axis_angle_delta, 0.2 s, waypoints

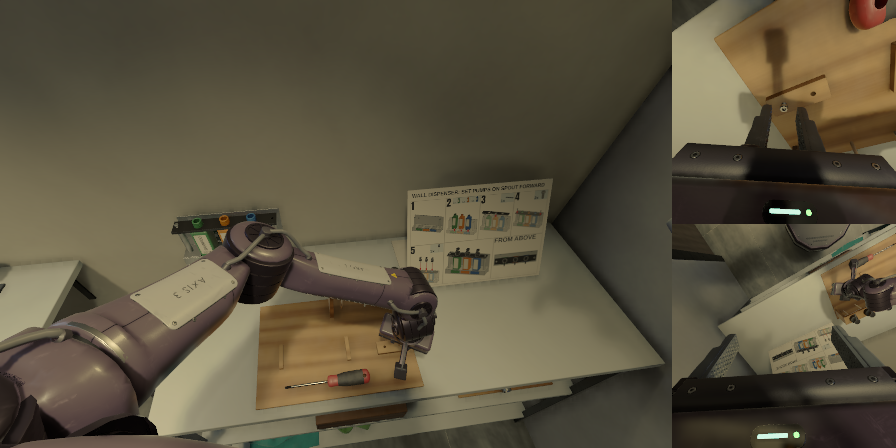R 414 -303 598, 0 0 -100, 0 100 0, 110. L 470 -51 50, 21 -2 -98, 12 99 1, 28. Base. Head 16 47. Camera 133 20 810, 65 19 -73, 28 -96 0

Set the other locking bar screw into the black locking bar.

right position: 0.0 0.0 0.0; rotation: -0.71 -0.70 -0.06 0.1
left position: 0.3 0.1 -1.1; rotation: -0.26 -0.49 -0.83 0.4; gripper: 0.0
base: 0.0 0.0 0.0
head: -0.2 0.0
